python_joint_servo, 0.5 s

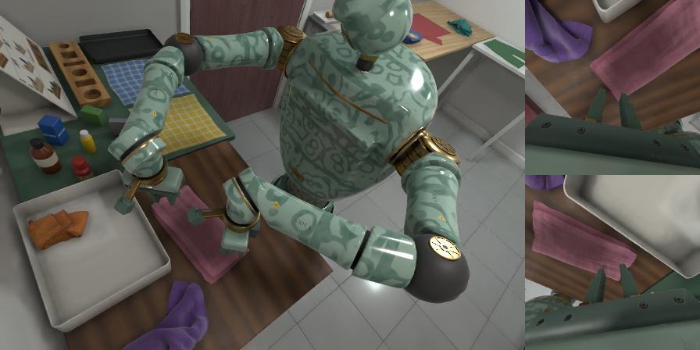R joints 106 14 -96 65 -116 115 -31, 576 -84 120, -18 -2 -98, 69 -72 -11, 26. L joints 116 27 -107 101 125 -90 54, 509 93 117, 2 -3 -100, -69 -73 0, 26. Torso joints 229. Base. Camera 714 263 716, -51 -37 -78, -76 62 21
right.servo_j([1.852, 0.236, -1.678, 1.139, -2.020, 2.004, -0.540])
right.gripper.move(0.026)
left.servo_j([2.027, 0.464, -1.869, 1.758, 2.190, -1.564, 0.950])
left.gripper.move(0.026)
torso.move(0.229)
base.move(0.000, 0.000, 0.000)

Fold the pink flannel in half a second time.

right.servo_j([1.875, 0.245, -1.600, 1.290, -2.125, 1.985, 0.051])
left.servo_j([2.193, 0.497, -1.955, 2.061, 1.973, -1.441, 1.589])
